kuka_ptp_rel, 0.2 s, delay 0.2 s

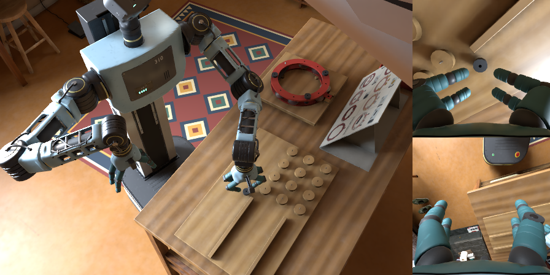R joints 89 72 -69 133 103 -104 -27, 355 -242 214, 0 0 -100, 0 100 0, 112, tips 19 -66 131, 19 66 131, -19 66 131, -19 -66 131. L joints 57 11 -57 73 50 -101 112, 542 59 31, 0 1 -100, -43 -90 -1, 34, tips 18 25 110, 19 -25 110, -19 -25 109, -19 25 110. Torso joints 639. Base. Camera 1030 -386 1248, -49 31 -81, 62 78 -7

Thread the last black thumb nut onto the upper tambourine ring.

L: PTP_REL {A1 -0.12, A2 0.08, A3 -0.01, A4 0.15, A5 -0.03, A6 0.02, A7 0.05}
L: GRIP(33.8)
